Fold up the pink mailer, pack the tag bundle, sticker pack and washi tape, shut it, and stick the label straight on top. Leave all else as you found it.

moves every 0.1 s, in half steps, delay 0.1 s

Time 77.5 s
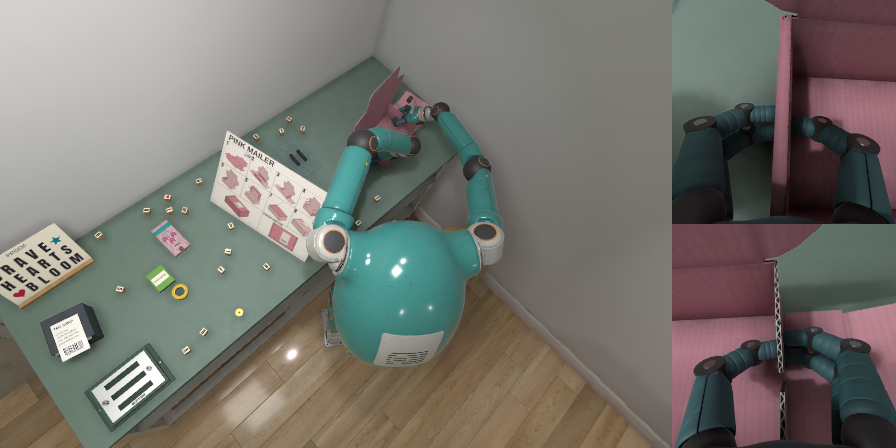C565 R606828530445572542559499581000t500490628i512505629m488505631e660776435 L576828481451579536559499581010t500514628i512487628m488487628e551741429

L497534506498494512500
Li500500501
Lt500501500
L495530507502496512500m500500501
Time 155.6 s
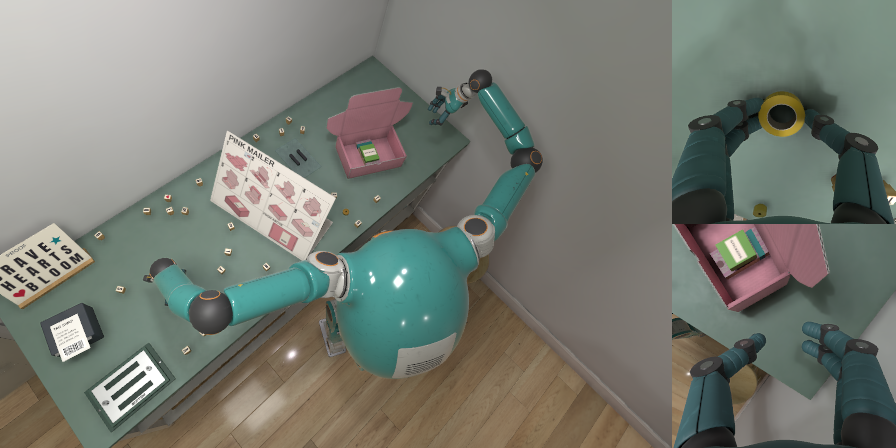C565 R627779495468594515514489598040t500471645i512528647m488528646e686746427 L412829334495600501514500599042t500529645i512471647m488470646e459722296

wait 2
L500482500e506498487
L500462500500502500500e513494478
L503450504502510498500
L505448509503520494500
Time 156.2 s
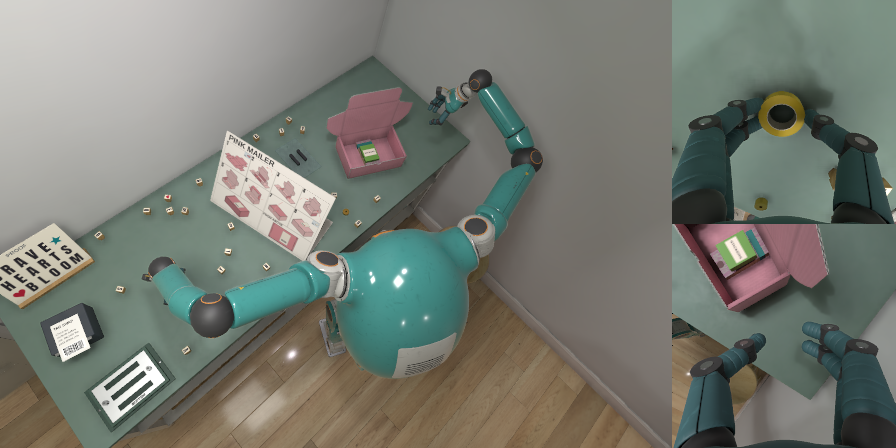C565 R627779495468594515514489598040t500471645i512528647m488528646e686746427 L412825334494600501515500599042t500529645i512471647m488471646e461722293

L516442526508532487500
L526436543513544480500
L534432554517546477500
L539432559521542477500
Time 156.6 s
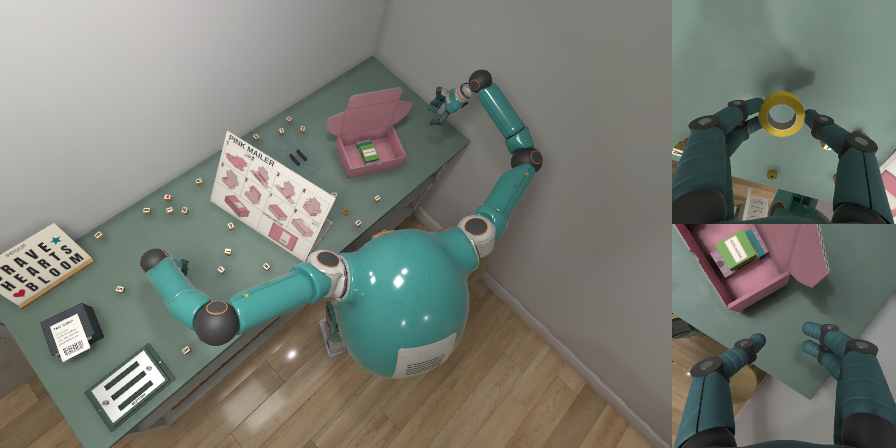C565 R627779495468594515514489598040t500471645i512528647m488528646e686746427 L415812339505600507537492592042t500529645i512471647m488471646e463721290

L543432561523538479500e494520497
L545430564525536478500
L547430564525534478500
L550432566527534478500
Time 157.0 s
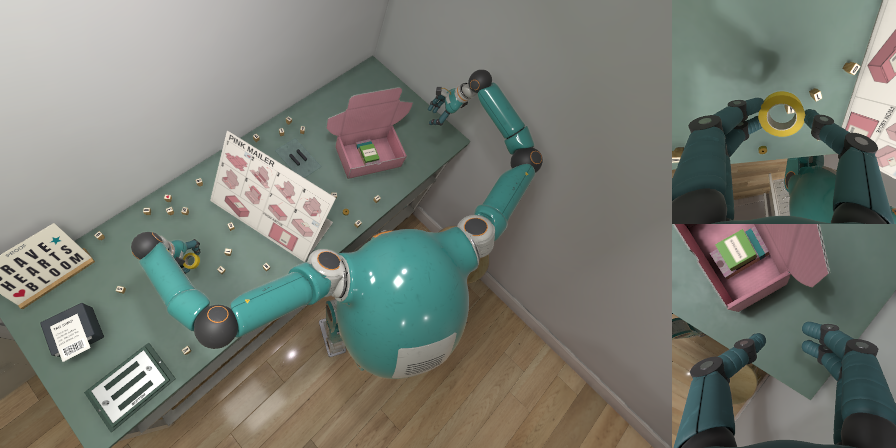C565 R627780495468594515514489598040t500471645i512528647m488528646e686746427 L425796353525595520560469574042t500529645i512471647m488471646e462725289

L551436566529532478500
L551436566531528479500
L553438565532526481500
L557438565532524481500
